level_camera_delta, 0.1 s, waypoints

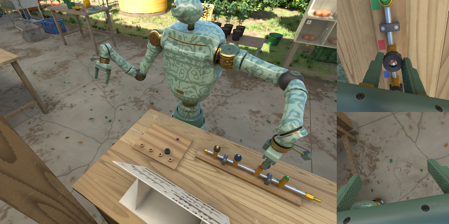R -477 649 1062, -29 88 -38, -80 0 60, 110. L 414 654 396, 0 100 0, -75 0 -66, 31. Base. Camera 791, 0 67 74, 100 0 0

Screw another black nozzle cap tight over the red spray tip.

R500500500500500500500 L492517509500501500494 B500500500
